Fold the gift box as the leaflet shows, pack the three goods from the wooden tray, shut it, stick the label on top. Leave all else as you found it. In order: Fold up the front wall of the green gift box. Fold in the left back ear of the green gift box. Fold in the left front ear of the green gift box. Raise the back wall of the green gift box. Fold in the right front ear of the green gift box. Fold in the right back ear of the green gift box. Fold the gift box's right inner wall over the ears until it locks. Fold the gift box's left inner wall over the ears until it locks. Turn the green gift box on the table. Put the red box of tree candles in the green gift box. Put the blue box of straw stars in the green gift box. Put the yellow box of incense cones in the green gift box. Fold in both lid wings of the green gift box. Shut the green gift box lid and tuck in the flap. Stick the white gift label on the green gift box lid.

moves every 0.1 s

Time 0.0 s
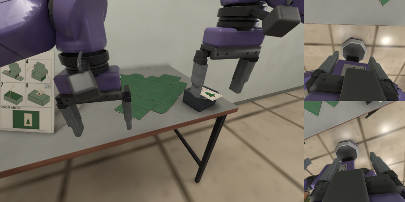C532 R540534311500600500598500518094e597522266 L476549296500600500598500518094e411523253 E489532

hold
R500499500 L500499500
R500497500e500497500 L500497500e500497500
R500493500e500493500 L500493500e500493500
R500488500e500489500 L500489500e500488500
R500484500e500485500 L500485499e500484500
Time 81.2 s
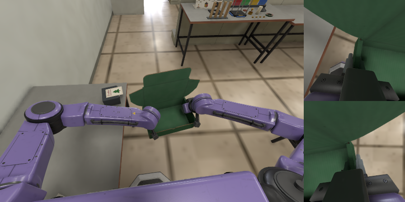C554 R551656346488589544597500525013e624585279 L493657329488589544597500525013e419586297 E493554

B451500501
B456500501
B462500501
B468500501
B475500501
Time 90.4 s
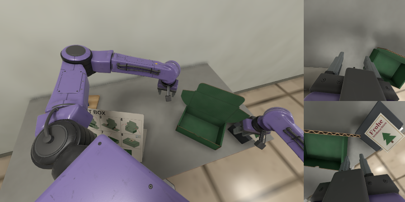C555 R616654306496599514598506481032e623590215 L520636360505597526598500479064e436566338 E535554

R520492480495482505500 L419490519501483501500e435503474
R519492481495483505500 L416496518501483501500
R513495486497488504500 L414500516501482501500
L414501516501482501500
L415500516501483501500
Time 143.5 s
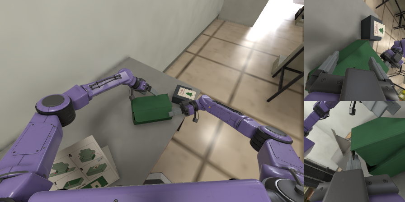C555 R527655335405514473487562577001e606607281 L501654373562578511572449452094e425585300 E497554

R502485487456499492500e504493502
R501486490461499493500
R501491494474499495500
hold
hold
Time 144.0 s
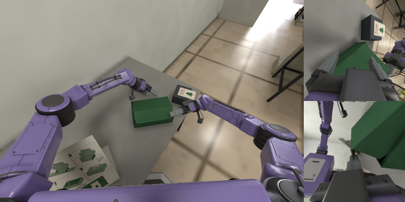C555 R528649332406506467493593537001e608605282 L502654373562578511572450452094e425585300 E497554

hold
hold
R500500500500500500500 L505506495
L509513490
L512518486
R501500500500500500518 L511518486500501500500
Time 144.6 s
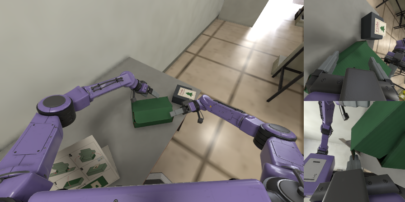C555 R528649332406506467493593537001e608605282 L504658371562578511572450452094e425586300 E497554

R504500501 L508512490
R511499504
R525498509
R536497512503499499500
R529495507516495493500
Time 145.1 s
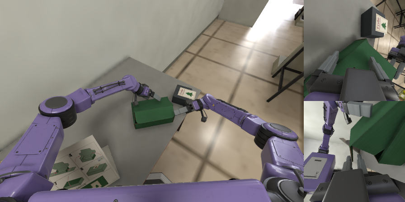C554 R535649334406507467493593537019e608604283 L506661368562578511571449451094e425587300 E497554

R514493498531490487500e519478495
R501491492542487483500e525473490
R497490490547486481480e527472486
R497489491548485481500e525473485
R497489493548485480500
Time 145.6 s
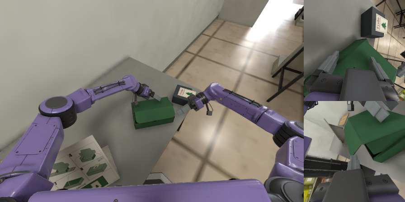C554 R537645332418547467501559581000e618593279 L506661368562578510571449451094e425588300 E497554

R498489495548485480500
R496488496546485481500
R488489495540487484500
R476492494531490488500e503496497
R462497492518494493500
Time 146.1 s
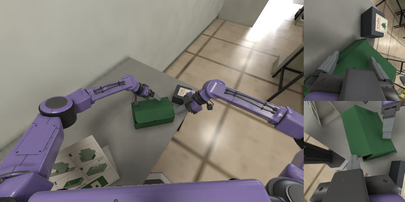C554 R533641329440580494490500600000e624585273 L506661368562578510571449451094e425588300 E497554

R450502491 L500501500
R443504490
R444504490501500500500e473512529
R460503492e480509520
Re489505510
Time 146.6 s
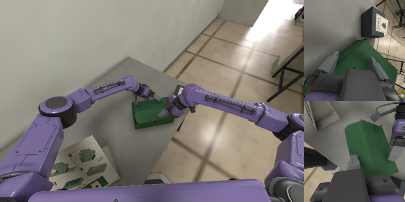C555 R512642325442582498487493599000e616589283 L506661368562578510571449451094e426587299 E497554

hold
hold
hold
R502504500500499500500
R504508499500498500500
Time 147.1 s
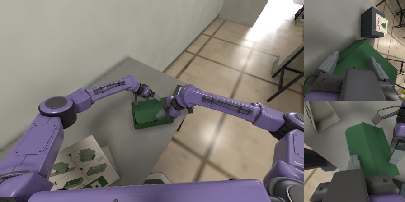C555 R511642325442582499487493599000e615589284 L506661368562578511571449451094e425588299 E497554

R504514501
R503518504502500500500
R500519507506503501500
R498519510509506502500
R497516512511508502500e502512492
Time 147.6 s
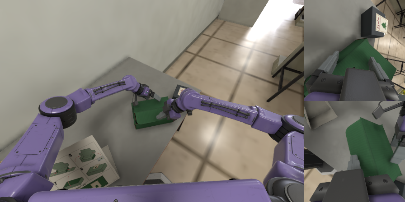C554 R511649327441581504489487599000e615592283 L506661368562578511571450451094e425588300 E497554

R497514514511508502500
R497511515510507502500
R496509516508506502500
R497509511505504501500 L500506499
R499511506 L500510499
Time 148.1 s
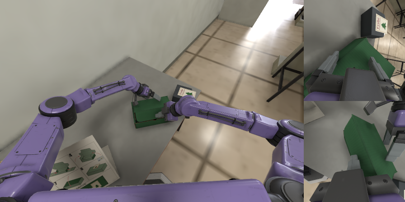C554 R510654333440578520499475597000e614596281 L506661369562578511571450451094e425588300 E497554

R500514501 L500514499e504511498
R500516500 L501515499
R500516500 L501515498
R500514500 L501514498
R500512500
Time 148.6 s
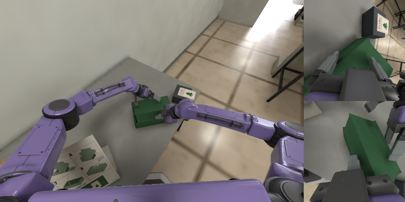C554 R510659333440577521500473596000e614598282 L506663369563576511571448452094e426591300 E497554

hold
R499504504
hold
hold
R513491492
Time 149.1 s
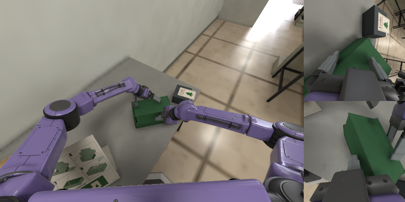C554 R510662332441578521500474597000e614598281 L506664369563577511570448451094e427591299 E497554

R526483483 L500509499
R540475485 L500512499
R546473493e531474468 L500513499
R548472502 L500514499
R546474507499500499500 L500515500
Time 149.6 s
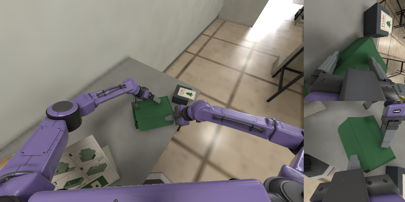C554 R525653328441578521500473596000e625590270 L506668369563577511571449451094e428593299 E497554

R534481518497502494500 L500515500
R520490527495504488500 L500512500
R509496535493506483500 L500510500
R506499538492507481500e475504539 L499506501
R505499539492507481500 L494487503
